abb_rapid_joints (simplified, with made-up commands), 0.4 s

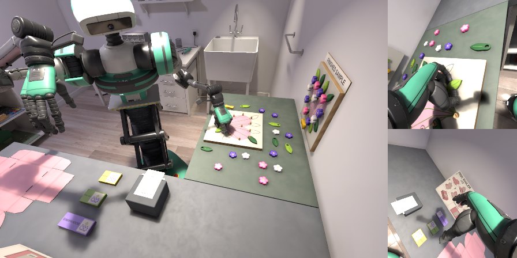R joints 109 40 -72 107 -106 98 -117, 487 -97 390, 0 0 -100, 100 0 0, 96, tips 15 -12 123, 21 106 124, 4 106 125, -13 107 122, -28 104 102. L joints -36 14 43 135 38 -74 -1, 259 435 19, -8 -4 -100, -95 -29 9, 12, tips 18 -28 107, 18 -65 108, 6 -44 66, -10 -42 59, -21 -40 54. Torso joints 282. Base. Camera 961 198 667, -75 10 -65, 19 98 -7
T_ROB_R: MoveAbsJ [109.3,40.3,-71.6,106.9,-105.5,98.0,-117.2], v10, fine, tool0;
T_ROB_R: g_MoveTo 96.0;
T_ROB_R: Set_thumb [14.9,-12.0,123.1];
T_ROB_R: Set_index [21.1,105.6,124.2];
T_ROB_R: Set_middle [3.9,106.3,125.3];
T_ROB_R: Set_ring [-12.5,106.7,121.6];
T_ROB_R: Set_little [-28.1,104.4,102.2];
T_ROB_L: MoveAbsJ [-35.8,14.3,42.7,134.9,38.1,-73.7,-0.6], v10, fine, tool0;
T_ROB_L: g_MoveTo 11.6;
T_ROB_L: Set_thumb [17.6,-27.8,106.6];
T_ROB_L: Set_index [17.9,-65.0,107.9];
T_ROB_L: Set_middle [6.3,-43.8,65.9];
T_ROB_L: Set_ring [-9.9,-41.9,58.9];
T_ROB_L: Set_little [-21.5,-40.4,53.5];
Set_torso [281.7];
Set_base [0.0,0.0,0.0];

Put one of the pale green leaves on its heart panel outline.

T_ROB_L: g_MoveTo 12.9;
T_ROB_L: Set_thumb [17.4,-26.2,106.7];
T_ROB_L: Set_index [17.8,-66.1,107.9];
T_ROB_L: Set_middle [6.3,-43.8,65.3];
T_ROB_L: Set_ring [-10.0,-42.0,58.4];
T_ROB_L: Set_little [-21.1,-40.5,53.2];
Set_base [0.0,-0.1,0.0];
